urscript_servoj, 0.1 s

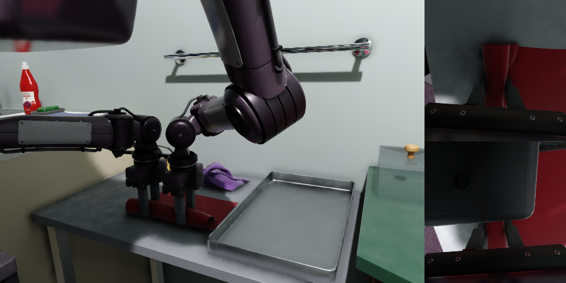R joints 25 9 -53 72 -73 -63 31, 377 -10 743, -2 0 -100, 100 -3 -2, 32. L joints -7 2 -23 91 10 -85 -79, 380 101 742, -3 0 -100, 100 -4 -3, 32. Torso joints 811. Base. Camera -218 -392 1104, 86 44 -25, 44 -90 -4
servoj([0.4317, 0.1654, -0.9167, 1.2600, -1.2703, -1.0979, 0.5423]) # right
rq_move(182) # right
servoj([-0.1235, 0.0317, -0.3964, 1.5885, 0.1662, -1.4837, -1.3776]) # left
rq_move(182) # left
set_torso([0.811])
set_base([0.000, 0.000, 0.0000])

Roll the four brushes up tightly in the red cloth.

servoj([0.4619, 0.1459, -0.9037, 1.2303, -1.3660, -1.0698, 0.6099]) # right
rq_move(185) # right
servoj([-0.1156, 0.0237, -0.3870, 1.5998, 0.1628, -1.5349, -1.3835]) # left
rq_move(189) # left
set_base([0.000, 0.000, 0.0001])
